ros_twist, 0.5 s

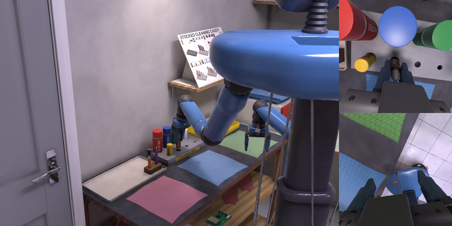R 527 69 92, 0 0 -100, 0 -100 0, 94. L 575 474 101, 12 16 -98, 79 -62 0, 23. Base. Camera -1204 334 938, 93 10 -36, 11 -99 0

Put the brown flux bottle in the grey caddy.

right_twist: {linear: {x: 0.000, y: 0.000, z: 0.000}, angular: {x: 0.00, y: 0.00, z: 0.00}}
right_gripper: {position: 0.094}
left_twist: {linear: {x: 0.000, y: 0.000, z: -0.012}, angular: {x: 0.00, y: 0.00, z: 0.00}}
left_gripper: {position: 0.000}
cmd_vel: {linear: {x: 0.000, y: 0.000}, angular: {z: 0.000}}
